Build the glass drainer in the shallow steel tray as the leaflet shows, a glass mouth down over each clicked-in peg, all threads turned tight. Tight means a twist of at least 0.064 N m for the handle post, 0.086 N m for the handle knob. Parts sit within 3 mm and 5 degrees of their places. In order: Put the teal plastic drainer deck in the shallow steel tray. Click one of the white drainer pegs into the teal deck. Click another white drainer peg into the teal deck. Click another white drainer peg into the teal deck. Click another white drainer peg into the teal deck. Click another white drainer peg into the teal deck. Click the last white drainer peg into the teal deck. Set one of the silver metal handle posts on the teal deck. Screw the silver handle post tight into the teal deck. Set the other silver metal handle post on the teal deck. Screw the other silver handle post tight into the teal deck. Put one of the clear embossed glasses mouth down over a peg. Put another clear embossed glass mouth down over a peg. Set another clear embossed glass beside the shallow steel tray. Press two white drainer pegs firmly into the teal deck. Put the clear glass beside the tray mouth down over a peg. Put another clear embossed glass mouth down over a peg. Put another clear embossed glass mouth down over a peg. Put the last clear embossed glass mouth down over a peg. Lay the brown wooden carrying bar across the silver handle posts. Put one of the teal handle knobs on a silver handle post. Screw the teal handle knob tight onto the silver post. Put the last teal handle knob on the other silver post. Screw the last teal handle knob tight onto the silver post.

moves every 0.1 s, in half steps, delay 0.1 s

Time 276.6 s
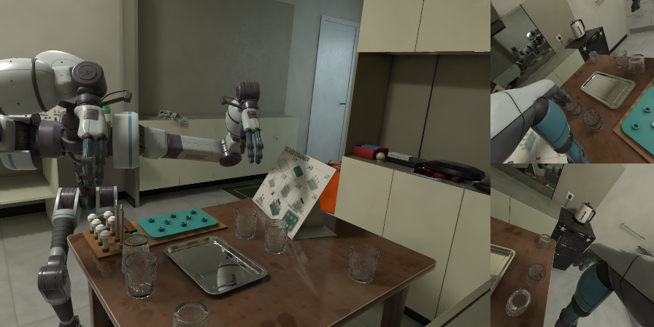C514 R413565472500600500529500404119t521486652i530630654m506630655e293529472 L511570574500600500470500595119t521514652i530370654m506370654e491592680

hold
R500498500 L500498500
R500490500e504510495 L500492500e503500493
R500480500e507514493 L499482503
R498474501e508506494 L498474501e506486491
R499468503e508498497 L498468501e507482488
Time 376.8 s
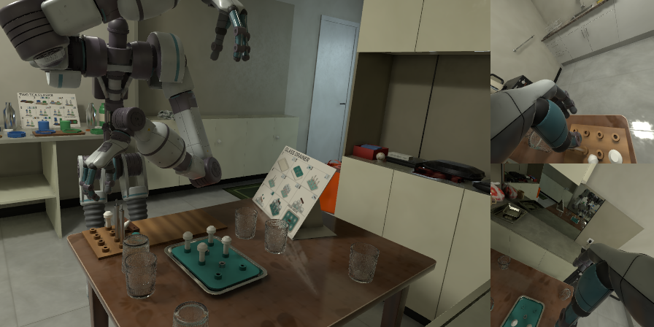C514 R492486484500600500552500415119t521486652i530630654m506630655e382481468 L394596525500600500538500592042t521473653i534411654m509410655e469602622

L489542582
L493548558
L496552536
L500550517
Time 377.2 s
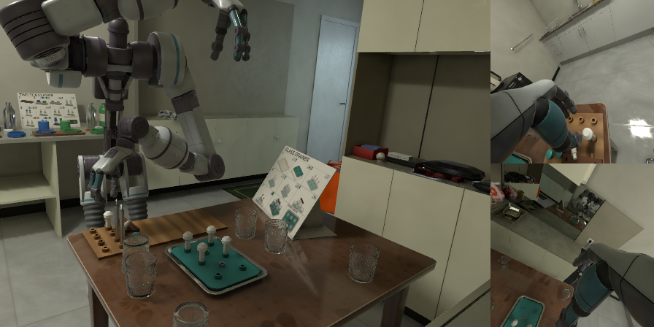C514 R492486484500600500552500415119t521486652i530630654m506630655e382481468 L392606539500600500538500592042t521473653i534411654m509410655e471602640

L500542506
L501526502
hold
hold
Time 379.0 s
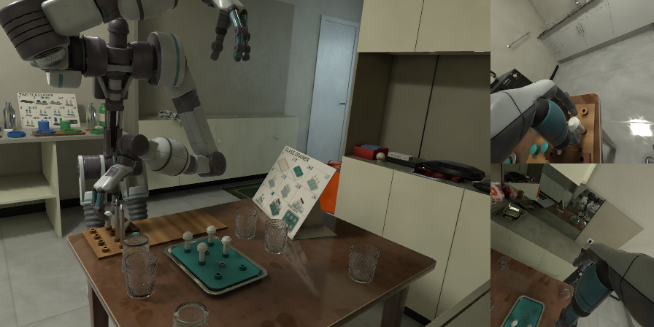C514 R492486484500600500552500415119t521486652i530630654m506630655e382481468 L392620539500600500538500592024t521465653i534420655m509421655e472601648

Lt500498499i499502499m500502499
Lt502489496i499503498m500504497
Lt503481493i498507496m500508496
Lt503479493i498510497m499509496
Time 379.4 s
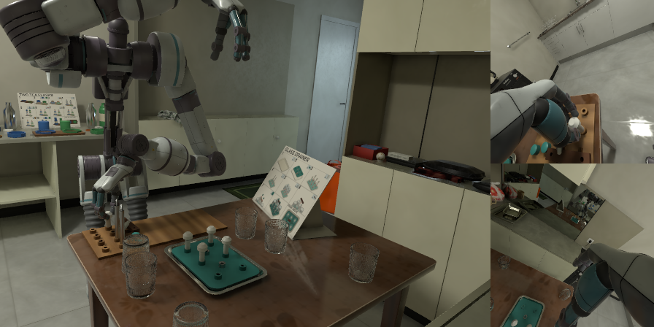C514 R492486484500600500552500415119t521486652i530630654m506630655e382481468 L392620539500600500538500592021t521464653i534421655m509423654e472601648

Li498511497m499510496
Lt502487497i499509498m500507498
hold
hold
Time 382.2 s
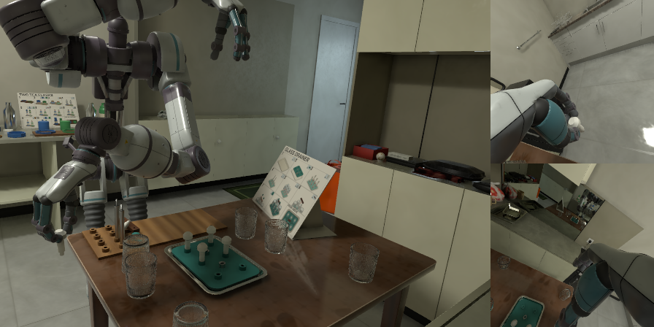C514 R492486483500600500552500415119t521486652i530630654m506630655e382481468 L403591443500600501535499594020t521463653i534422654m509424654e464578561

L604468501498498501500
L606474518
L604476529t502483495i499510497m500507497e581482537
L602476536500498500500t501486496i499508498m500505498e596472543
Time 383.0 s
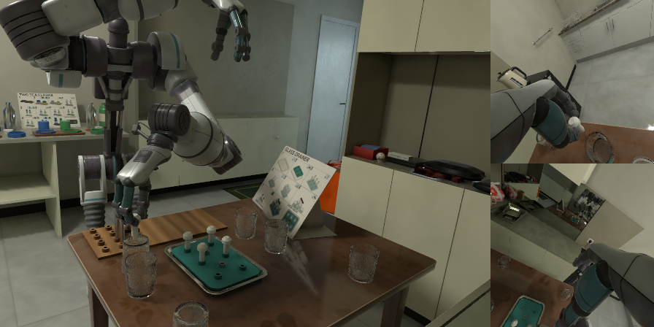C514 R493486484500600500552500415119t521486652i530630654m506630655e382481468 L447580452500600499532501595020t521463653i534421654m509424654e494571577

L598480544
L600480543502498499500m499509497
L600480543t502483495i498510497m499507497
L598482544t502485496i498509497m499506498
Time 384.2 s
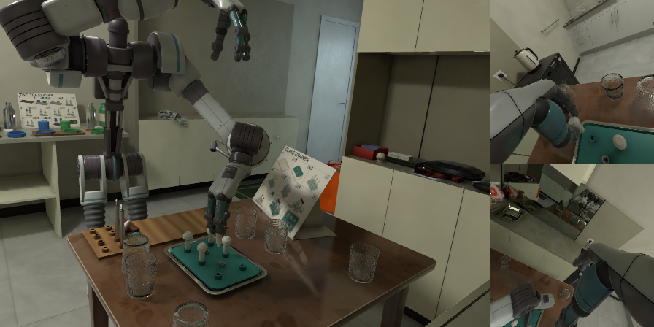C514 R492486483500600500552500415119t521486652i530630654m506630655e382481468 L492600471500600500531500595020t521463653i534421655m508424655e507574606

L499570503
L499548503
L499520498
hold
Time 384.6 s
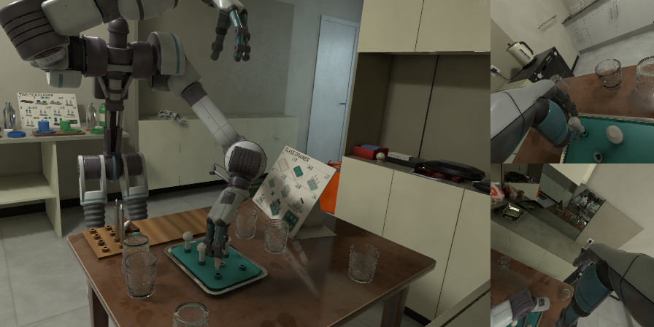C514 R492486484500600500552500415119t521486652i530630654m506630655e382481468 L492613471500600500531500595020t521463653i534421654m509424655e505577607

hold
hold
L501502502
L505504502496500501500
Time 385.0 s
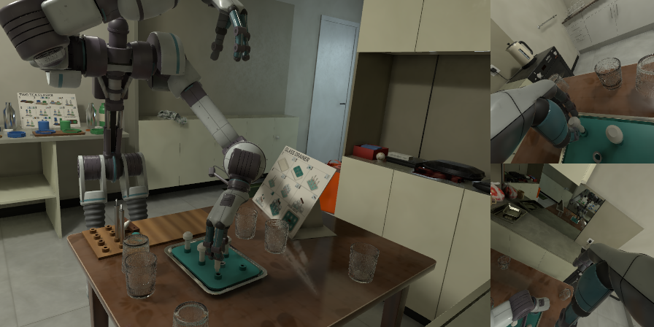C514 R492486484500600500552500415119t521486652i530630654m506630655e382481468 L492614471500600500531500595020t521463653i534421654m509424655e505577608

L507506502492500501500
L505508502492500501500
L503510501
L500512500
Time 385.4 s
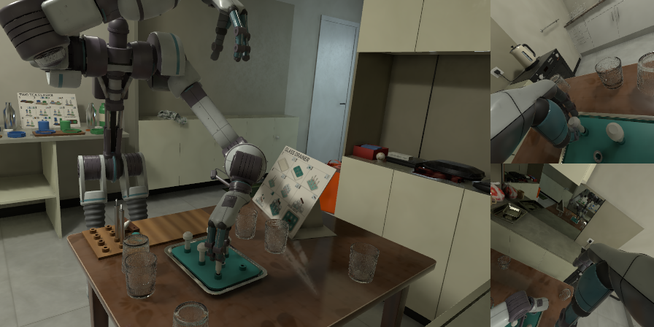C514 R492486484500600500552500415119t521486652i530630654m506630655e382481468 L493615471499600495531505595020t521463653i534421654m509424655e504578610

L500510500
hold
hold
L500500500
hold
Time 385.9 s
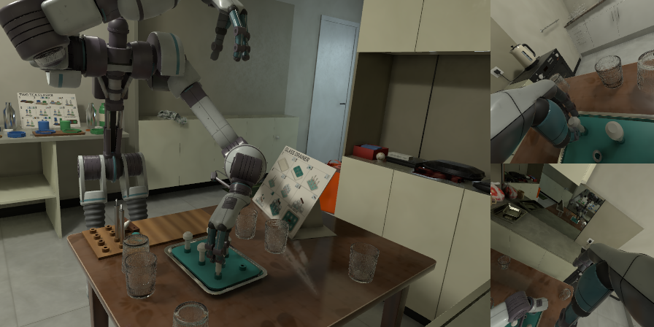C514 R492486484500600500552500415119t521486652i530630654m506630655e382481468 L493616471499600495531505595020t521463653i534421654m509424655e504578610

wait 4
L500502500
L500506500
L500510500
L500514500502500499500
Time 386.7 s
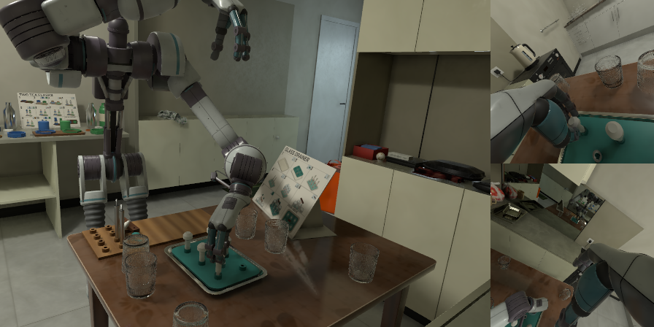C514 R492486484500600500552500415119t521486652i530630654m506630655e382481468 L493617471499600495531505595020t521463653i534421654m509424655e504578610

L500516500
L500516500
L500520500
L500522500
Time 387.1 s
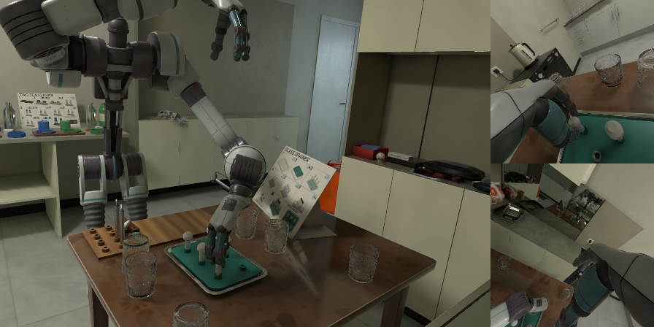C514 R492486484500600500552500415119t521486652i530630654m506630655e382481468 L493618471499600495531505595020t521463653i534421654m509424654e503578610

L499524503
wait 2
L500516500
hold
L502502499500500500500
hold
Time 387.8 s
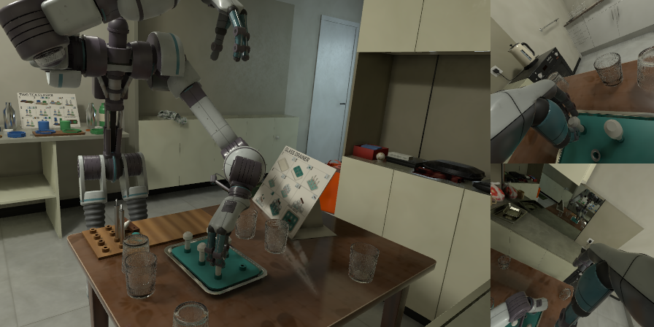C514 R492486484500600500552500415119t521486652i530630654m506630655e382481468 L493619471499600495531505595020t521463653i534421654m509424654e503579610

hold
hold
hold
L500500500
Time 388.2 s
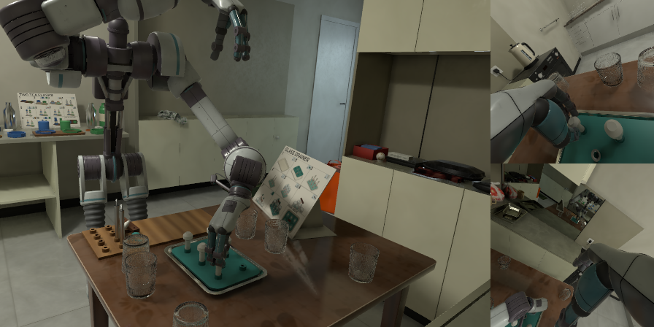C514 R492486484500600500552500415119t521486652i530630654m506630655e382481468 L493618471499600495531505595020t521463653i534421654m509424654e503579610

hold
hold
hold
L500502500t501487497i499508498m500505498
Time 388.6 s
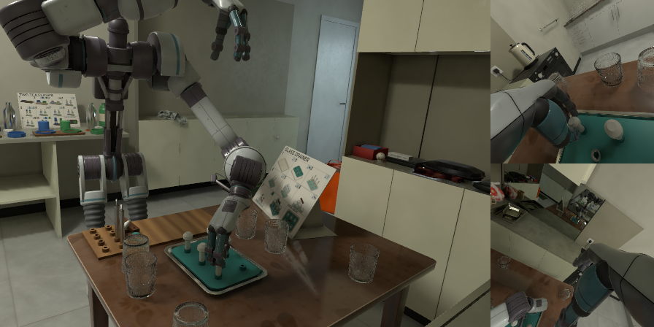C514 R492486484500600500552500415119t521486652i530630654m506630655e382481468 L493618471499600495531505595020t521463653i534421654m509424655e503579610

L500510500t500497500i500502500m500501500
L498516501t500501500i500499500m500499500
hold
Lt500500499i500499500m500499500
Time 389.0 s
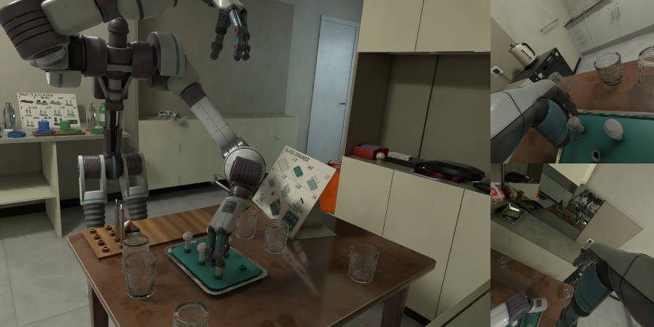C514 R492486484500600500552500415119t521486652i530630654m506630655e382481468 L493620471499600495531505595023t521465653i534420655m509423655e503579611

L500504500t500501500i500499500m500499500
Lt500503500i500496500m500496500
Lt501508500i500492500m500489500
Lt501510500i500491500m500487500
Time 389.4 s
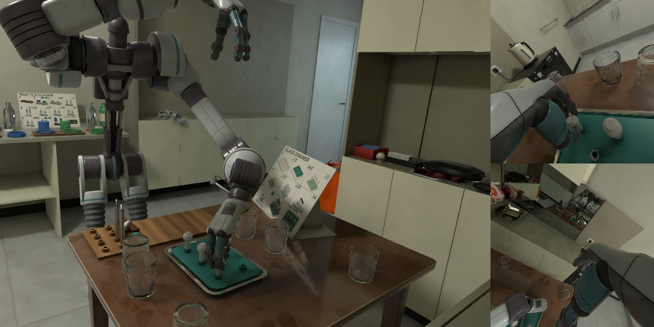C514 R492486484500600500552500415119t521486652i530630654m506630655e382481468 L493620471499600495531505595031t521468653i534416655m509418655e503579611

Lt500506500i500494500m500491500
Lm500497500
hold
L500496500
L500480500
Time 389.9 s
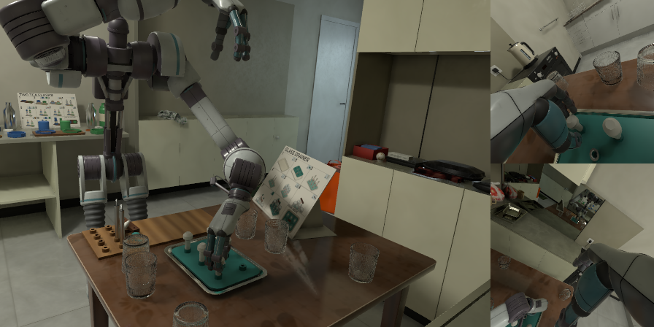C514 R492486484500600500552500415119t521486652i530630654m506630655e382481468 L493620471499600495531505595044t521474653i534410655m509410655e503579611

L500466500
L500466500
L500476500
L500488500
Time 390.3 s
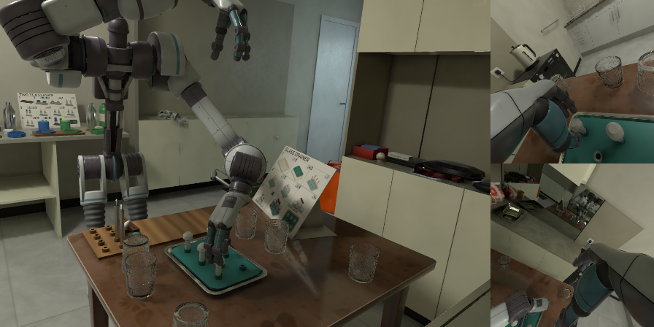C514 R492486484500600500552500415119t521486652i530630654m506630655e382481468 L493614471500600495531505595044t521474653i534410655m509410655e504578610

hold
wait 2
Lt500502501i499497501m500502499
Lt500512502i497485502m499516489
Lt500526502i493474502m498531469
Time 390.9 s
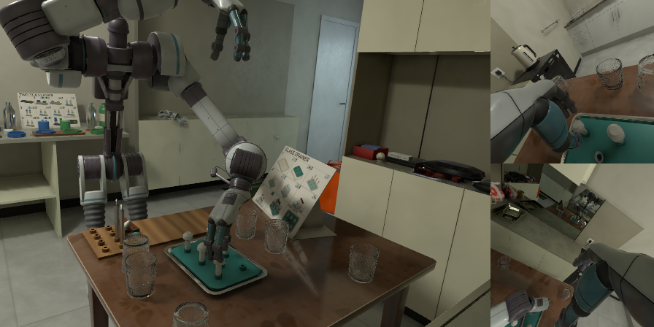C514 R492486484500600500552500415119t521486652i530630654m506630655e382481468 L493613471499600495531505595046t521476653i534408655m509411654e505577610

Lt500530499i490469498m499529453
Lt501525497i493476496m499518453
Lt500516496i497487496m501504474
Li497495498m501501488
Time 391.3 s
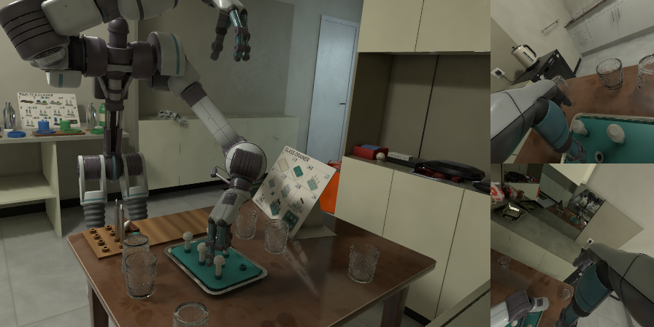C514 R492486484500600500552500415119t521486652i530630654m506630655e382481468 L493613471499600495531505595079t522508653i524373654m507445601e505577610

Lt500504499m501501495
hold
L498490501t500490502i499510502
L495468504t500486502i500513502
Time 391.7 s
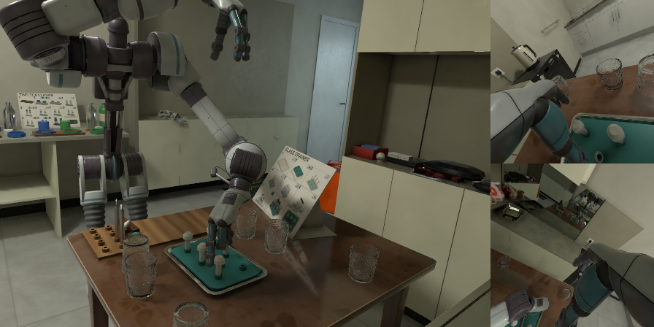C514 R492486484500600500552500415119t521486652i530630654m506630655e382481468 L493613471499600495531505595085t521514652i522371653m508445593e505577610

L486456509500496500500t500485501i500515501
L471466521497486499500t500488500i500512500
L448484538494476496500t500490500i500510500
L425496552494468494500t500490500i500510500
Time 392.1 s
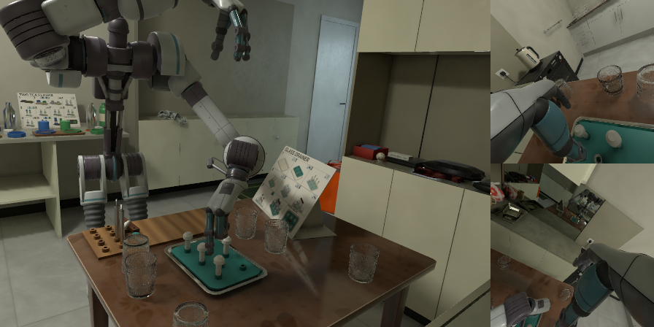C514 R492486483500600500552500415119t521486652i530630654m506630655e382481468 L488606474501600494524506597058t521496653i522389655m508446593e504579615

L409498562491464493500t500489500i500511500
L403500566491462493500t500489500i500511500
L403502566491460493500t500490500i500511500
L404502566491460493500t500491500i501511500
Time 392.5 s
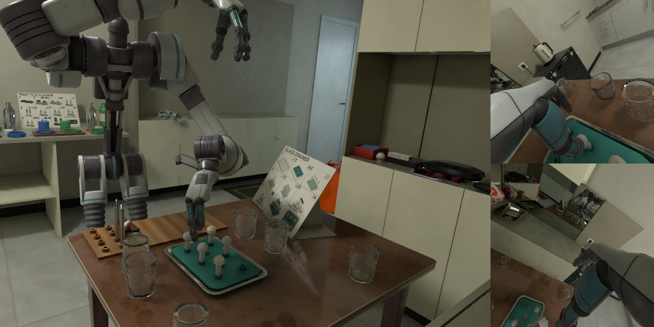C514 R492486484500600500552500415119t521486652i530630654m506630655e382481468 L470605488507599487497513599038t521483653i522403655m508446593e490592629

L402502564491460493500t500491500i501511500
L402500564493460492500t500491500i500505500
L402500564492460490500t500491500i500505500
L400502565492460490500t500500499
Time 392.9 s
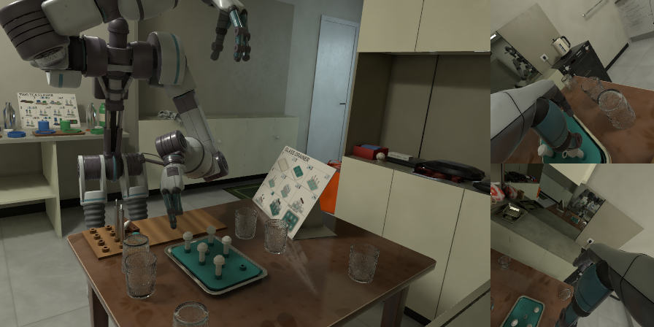C514 R492486484500600500552500415119t521486652i530630654m506630655e382481468 L450604501515597483469521593022t521472653i522413655m508446593e466604638

L400502565493460492500t501494498i502511498m500500498
L400502565493460492500t500499500i500502500m500500501e372526533
L402502564492460490500t500498500i500502500m500500501e377518531
L400502565492462490500t500492499i501507499m500500498e377512531
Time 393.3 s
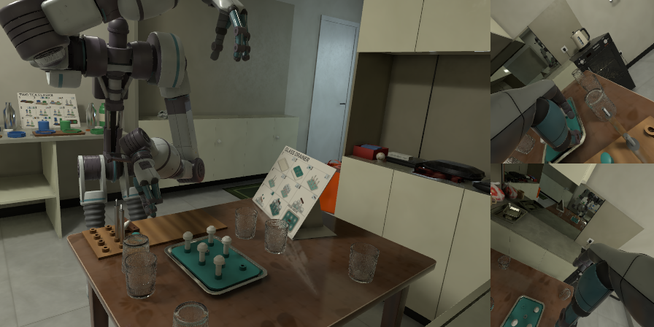C514 R492486484500600500552500415119t521486652i530630654m506630655e382480468 L431604516524595481444529578015t522468653i523420654m509446593e439609646

L402502564493460492500t500500501i500498500m500499500e378506526
L408502558493458492500t500498500i500501500m500500499e387498517
L420514550493462492500t500503501i499494501m500500502e438498499
L437542539495476493500t500501500e483498500
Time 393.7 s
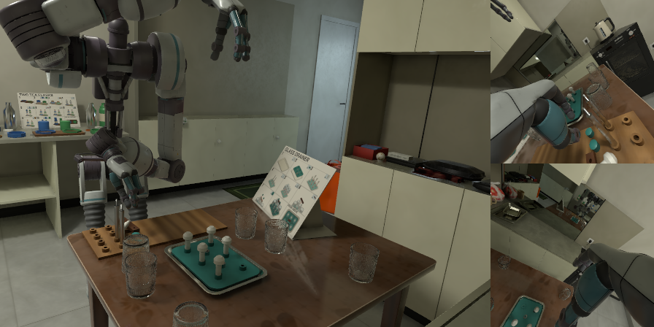C514 R492485484500600500552500415119t521486652i530630654m506630655e382480468 L412604529533593483425537555012t522466653i523420654m509445592e419610651

L461560527501488496500m500500501e496498512
L481558513e499498515
L495542504
hold
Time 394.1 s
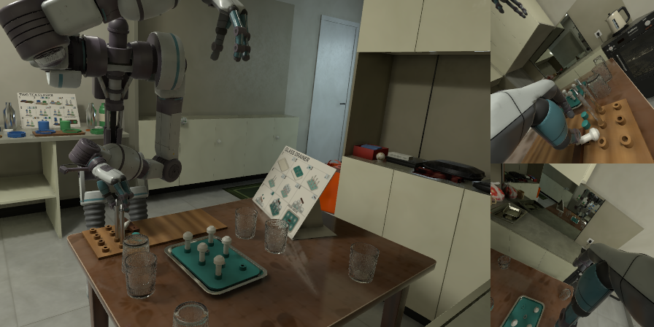C514 R493486484500600500552500415119t521486652i530630654m506630655e382481468 L405615534537592484422540548015t522467653i523418655m509445593e419609653

hold
hold
L500502500
L502508499
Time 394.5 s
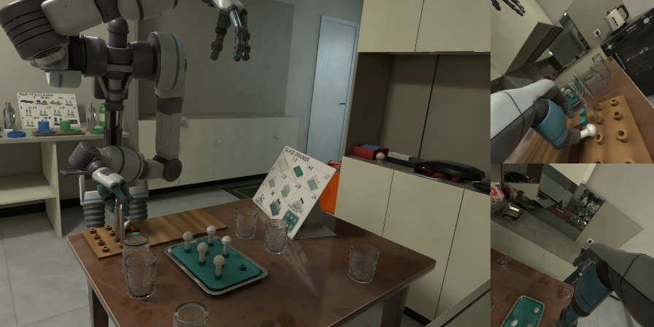C514 R492486484500600500552500415119t521486652i530630654m506630655e382481468 L405616534537592485422539548015t522467653i523418655m509445593e419609653

L506524498500498500500
L508534497500496500500
L506538498
L502536499
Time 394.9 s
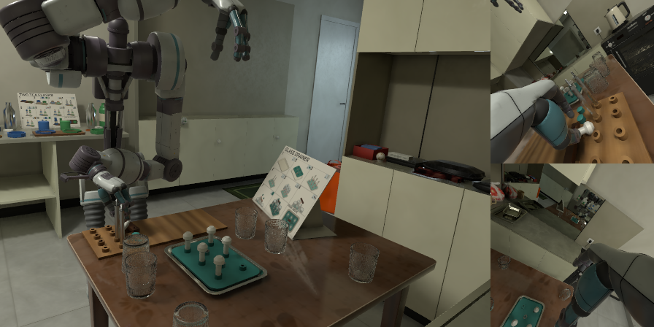C514 R492486484500600500552500415119t521486652i530630654m506630655e382481468 L406622533537592485421539547015t522467653i523418655m509445593e420609654

L501532502e510500505
L501524502
hold
hold
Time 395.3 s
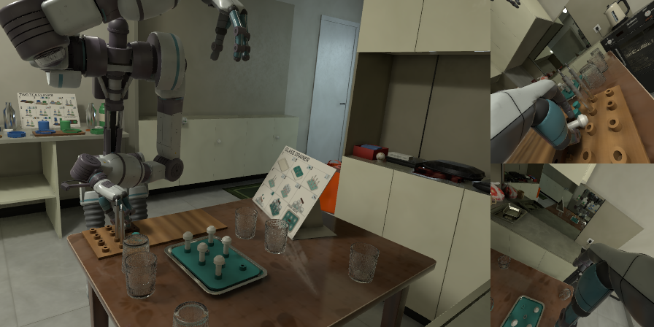C514 R492486484500600500552500415119t521486652i530630654m506630655e382481468 L407628533537592485421539547015t522467653i523418655m509445593e421609655

Lt500499500i500501500
Lt500495500i500504500
hold
Li501504500
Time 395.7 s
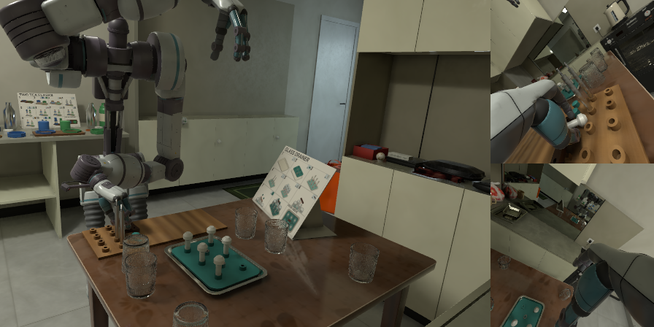C514 R492486484500600500552500415119t521486652i530630654m506630655e382481468 L406628533537592485421539547010t522463653i523421655m509446593e421609655

Lt500496500i501504500
Li501504500
Lt500497500i500504500
Lt500496500i500504500
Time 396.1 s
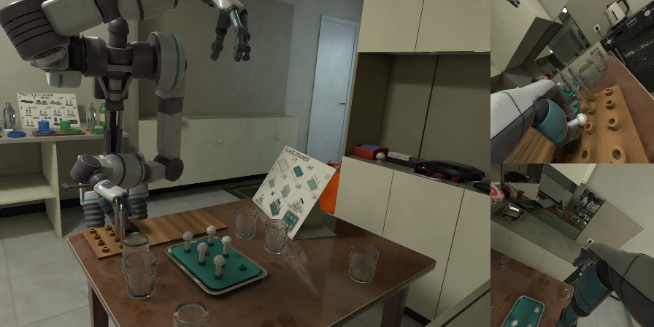C514 R492486484500600500552500415119t521486652i530630654m506630655e382481468 L406628533537592485421539547004t522460653i524425655m509445593e421609655

Li499499500
Lt500497499i501504499m500500499
Lt501492497i502510497m500501496
Lt501488496i502515495
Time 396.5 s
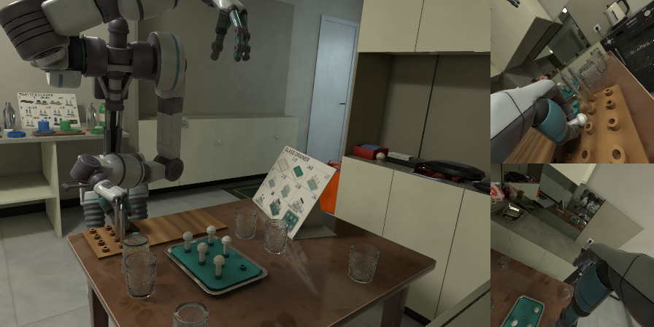C514 R492486484500600500552500415119t521486652i530630654m506630655e382481468 L406628533537592485421539547002t522458653i524426655m509446592e421609655

Lm500500496
Lt501487497i502513496m500500496
Lt502487496m500500496
Lm500500496
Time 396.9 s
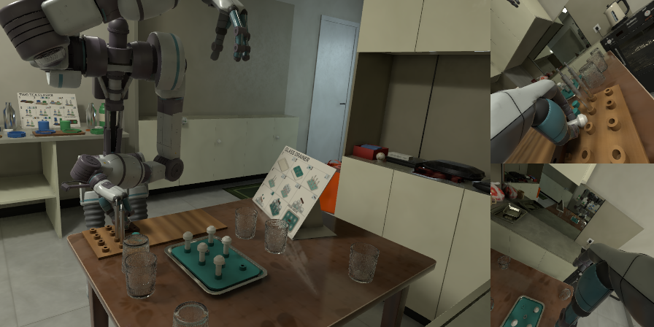C514 R492486484500600500552500415119t521486652i530630654m506630655e382481468 L406628533537592485421539547000t521457653i524427655m509446587e421609655

Lm500500496
L500498500
L500478500m500500496
L503452501501500502500
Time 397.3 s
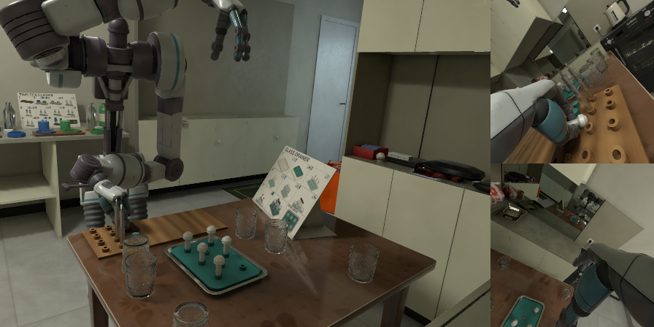C514 R492486484500600500552500415119t521486652i530630654m506630655e382481468 L407626533537592485421539547000t521457653i524427655m509446582e421609655

L518444509498508507500
L538454518499516515500m500499498e556494533
L559476528499526526500e597486559
L573494532497534533500
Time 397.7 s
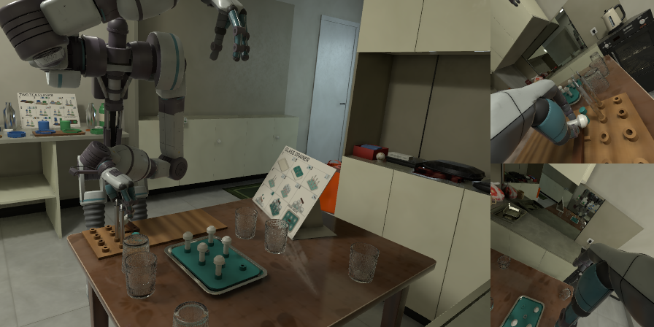C514 R492486483500600500552500415119t521486652i530630654m506630655e381480468 L413617537525595482423531556001t521457653i524427655m509445579e431608661

L579508538496540537500e625454608
L582510539494540538500e615436621
L579508538494540538500e612424617
L578508536494538538500e619412602
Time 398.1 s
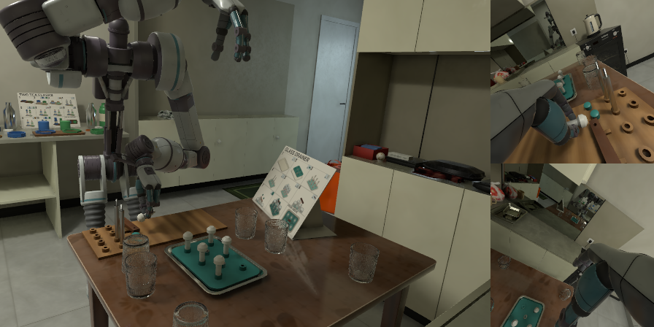C514 R493486484500600500552500415119t521486652i530630654m506630655e382481468 L428619544492597478437513577001t521457653i524427655m509445579e456596684

L578508534496536536500e624404586
L577508532495536534500e626398568
L571510528495534534500e629392546
L561512523496530531500e634390520
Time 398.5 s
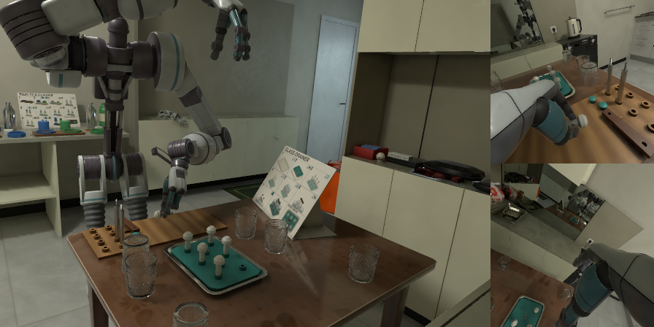C514 R492486484500600500552500415119t521486652i530630654m506630655e382481468 L442621551463591482459501591001t521457653i524427655m509445579e483575698

L547516513497520522500t504488497e605412503
L529532509498508511500e549456502
L515530505
L504518505
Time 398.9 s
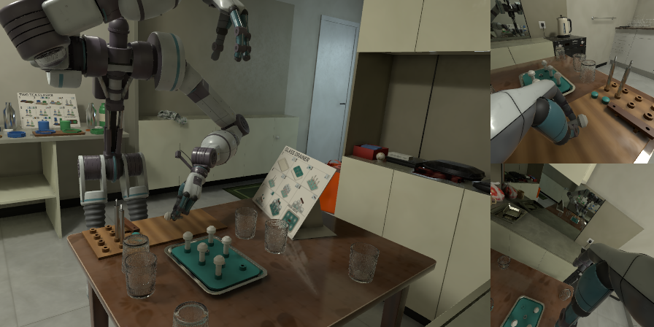C514 R493486483500600500552500415119t521486652i530630654m506630655e382481468 L448626554453587485468499595001t522458653i524427655m509445579e497564698

hold
hold
hold
L500502500
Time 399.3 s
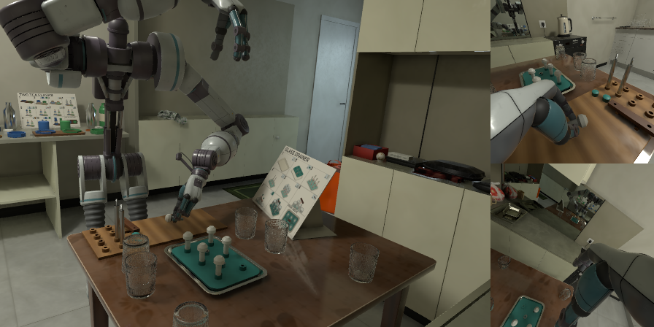C514 R492486484500600500552500415119t521486652i530630654m506630655e382481468 L448627554453587485468499595001t522458653i524427655m509445579e496564698

L500506500
L500510500
L500512500
L500512500
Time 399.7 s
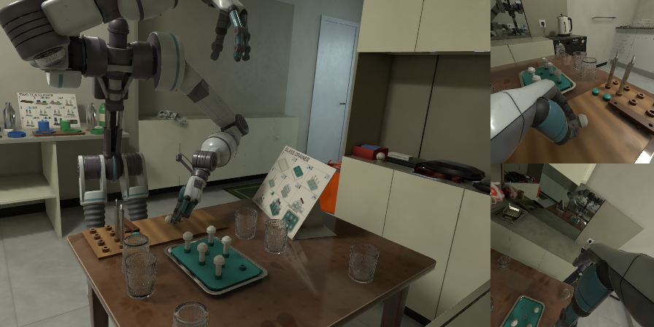C514 R492486484500600500552500415119t521486652i530630654m506630655e382481468 L448629554453587485468499595001t522458653i524427655m509445579e496564698

L500510500
L502510499
L503510501
L501510502
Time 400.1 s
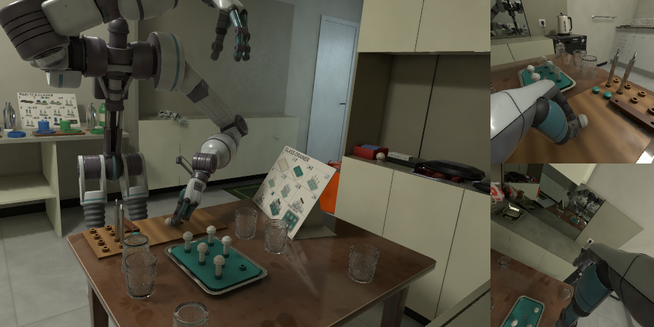C514 R492486484500600500552500415119t521486652i530630654m506630655e382481468 L448631554453587485468499595001t522458653i524427655m509445579e495565698

L500508500
L500506500
hold
L500500500
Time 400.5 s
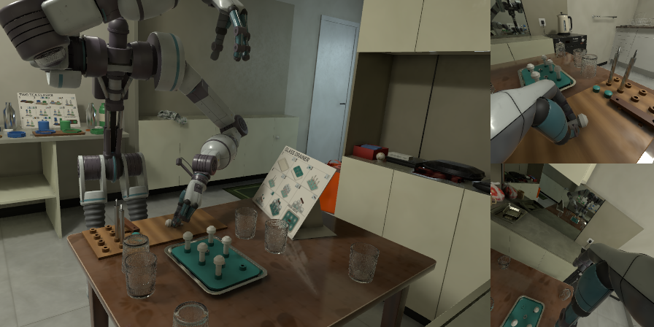C514 R492486484500600500552500415119t521486652i530630654m506630655e382481468 L448632554453587485468499595001t522458653i524427655m509445579e495565698

hold
hold
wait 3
Lt502493498i501506498
L498498501t500501500i500501500
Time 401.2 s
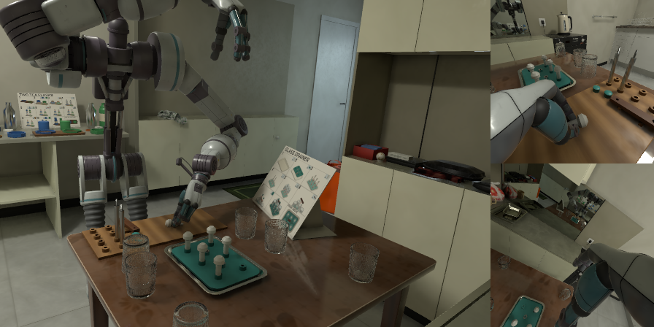C514 R492486484500600500552500415119t521486652i530630654m506630655e382481468 L448632554453587485468499595001t522458653i524427655m509445579e495565698

Li500499500
L499498498
Lt500501500i500499500
L500498500i500499500
